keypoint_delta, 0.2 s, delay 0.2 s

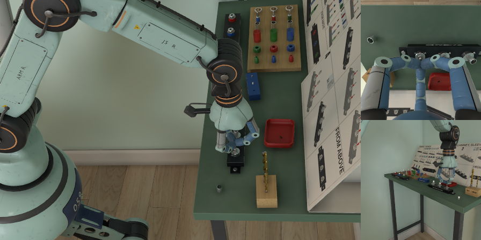R -10 910 817, 1 100 0, 60 -1 80, 1, tips 0 -9 132, 7 4 132, -7 4 132. Camera 958, -11 70 71, 99 15 0

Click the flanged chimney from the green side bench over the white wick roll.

R500511500503500504497500496t500507495i491494492m509495493
